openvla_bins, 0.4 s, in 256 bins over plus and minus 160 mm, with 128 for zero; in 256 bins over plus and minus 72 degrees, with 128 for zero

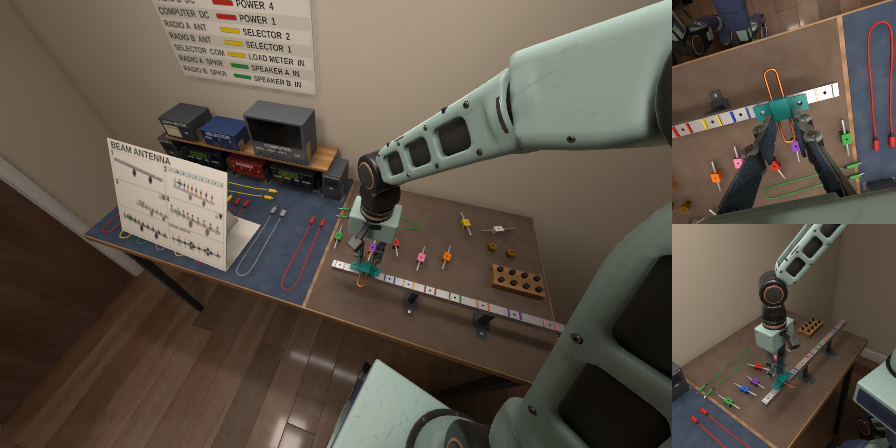R 79 86 626, 0 62 78, -95 -24 19, 25. Head 33 52. Camera 676, 0 -62 -78

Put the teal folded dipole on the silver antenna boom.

128 133 135 128 128 128 28 128 128
